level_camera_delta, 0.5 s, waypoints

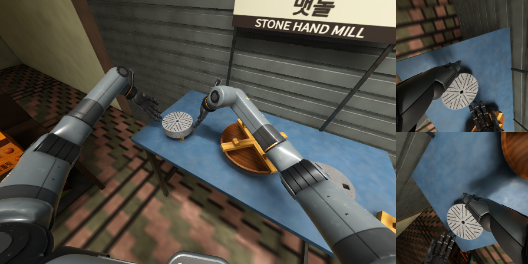R -49 409 565, -89 20 42, 30 94 18, 28, tips 57 103 74, 33 143 96, 6 153 102, -22 144 98. L -171 416 599, 98 20 -8, 17 -94 -31, 29, tips 58 -103 74, 33 -143 96, 6 -153 101, -22 -144 97. Base. Camera 1375, 0 71 70, 100 0 0

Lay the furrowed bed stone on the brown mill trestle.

R448516514500500500490i500500500m500500500r500501498 L553516485500500500490t500500500i500500500m500500500r500498499 B500500500
